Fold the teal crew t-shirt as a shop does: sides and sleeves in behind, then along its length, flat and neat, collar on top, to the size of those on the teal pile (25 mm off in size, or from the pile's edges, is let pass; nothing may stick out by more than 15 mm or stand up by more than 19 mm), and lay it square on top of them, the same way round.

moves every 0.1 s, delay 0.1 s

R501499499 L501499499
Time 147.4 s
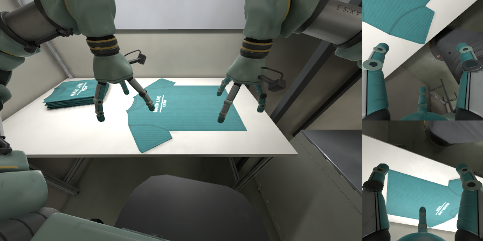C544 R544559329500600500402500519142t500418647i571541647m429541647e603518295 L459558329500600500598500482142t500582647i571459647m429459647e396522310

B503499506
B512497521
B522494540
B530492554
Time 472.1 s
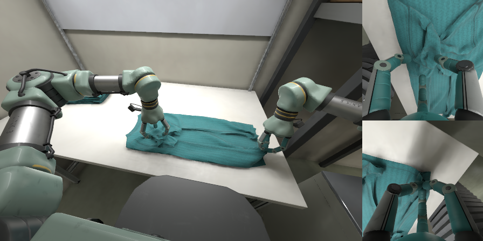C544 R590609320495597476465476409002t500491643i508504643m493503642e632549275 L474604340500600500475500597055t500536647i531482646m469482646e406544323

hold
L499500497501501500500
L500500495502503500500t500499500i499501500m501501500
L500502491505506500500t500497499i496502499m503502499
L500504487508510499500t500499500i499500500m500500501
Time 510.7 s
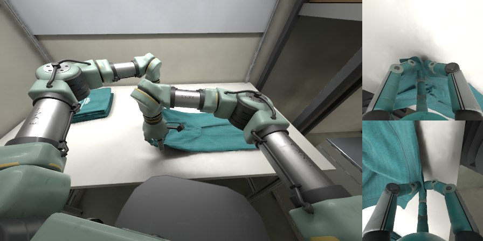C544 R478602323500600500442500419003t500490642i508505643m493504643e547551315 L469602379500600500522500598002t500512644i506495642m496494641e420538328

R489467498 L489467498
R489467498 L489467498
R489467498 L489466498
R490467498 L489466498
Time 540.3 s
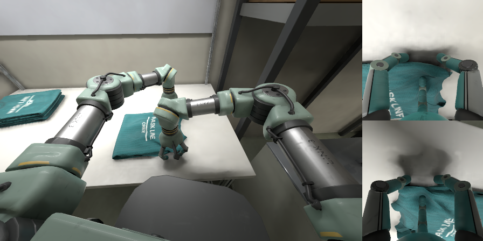C544 R492620324500600501403500524051t500466646i528516646m470517646e561548315 L486620389500600500585500553062t500539646i533481646m466480646e442552335

R500501501499500500500t500513497i485491495m516491495 L500501496t500486497i484510495m517510495
R500501501t500501500i499499500m501500500 L500501496t500498500i497501500m502501500
R500501501t500506499i492495498m508496498 L500501496t500492499i491505498m509505499
Rt500496502i507504503m495503503 L500501496t500494499i493504499m508505499
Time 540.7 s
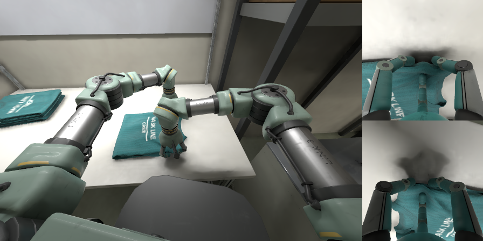C544 R492621325500600500403500524034t500473645i520511644m479512644e560549315 L486621388500600500585500553042t500530645i524486645m475485644e441552335

R500500501t500500501i503502502m498502503 L500501495t500491498
R500501501t500503499i496498499m503499500 L500501495t500493499i492505498m509505498
R500501502t500511496i485492494m512494496 L500501496i496502499m506503499
R500502502t500518493i476486488m520489490 L500501497t500500501i501500501m502501501
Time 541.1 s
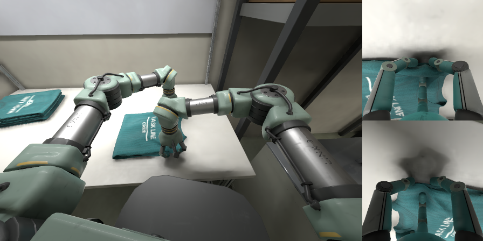C544 R492621325500600500403500524028t500476644i517510644m481511644e560549315 L486621387500600500585500553025t500522644i516491643m481489643e440552335

R500501501t500497502i503502502m497502502 L500501497t500504502i506496503m497498502
R500500501t500500501i500500501m502499501 L501501496t500506502i508495503m494496503
R500500501t500504499i495498499m507496498 L501502495t500504502i504497503m495497503
R500501502t500509497m509495497 L501502495t500498500i497501500m499500502
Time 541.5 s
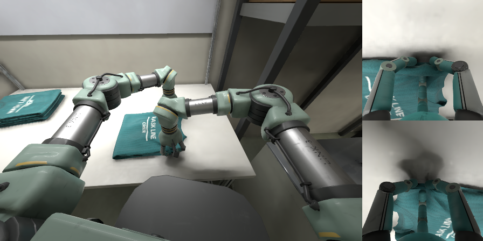C544 R492621326500600500403500524008t500485642i508505641m490505641e560549315 L486621387500600500585500553034t500527646i522487646m481489644e439552335

Rt500509497i490494495m509495496 L500502495t500491498i489506496m506504499
R500501502t500504499i494497497m506497498 L500502495t500483493i478512489m516509493
Rt500501501i496499499m504499500 L500501495t500476488i472517481m524514485
R501501502i497500500m502500500 L500501496t500482491i478513486m521512487
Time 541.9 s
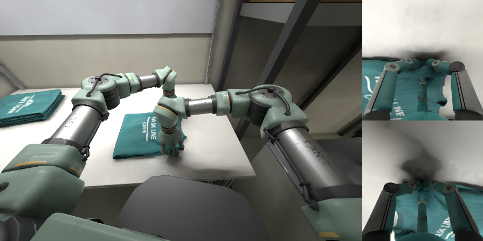C544 R491622327500600500403500524003t500489642i507503641m492503641e559550315 L486621385500600500585500553007t500513641i508497640m489494641e439552335

R501501502t500501501i496499500m503500500 L500501496t500488495i484507491m517509490
R501501502t500502500i494498498m505499499 L501501496t500491497i487504494m516509492
R500501502t500504499i492497497m506498498 L501501496t500490495i485503492m519510490
R500502502t500506498i491496495m508497497 L501502496
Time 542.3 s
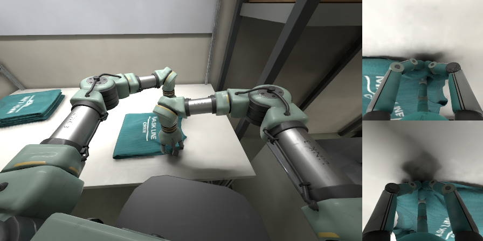C544 R491622328500600500403500524002t500489643i507502642m492503641e559550315 L486621385500600500585500553004t500510642i507501640m489494641e438552335

R500502502t500507497i489495494m510496496 L500502495t500487493i482505489m521512487
R500501502t500510495i486494491m513494493 L500502495i481505488
R501501502t500512494i483492489m516493491 L500502495t500483490i478507484m525514482
R500501502t500513493i482492487m517492489 L501503495t500480487i475509480m528515478
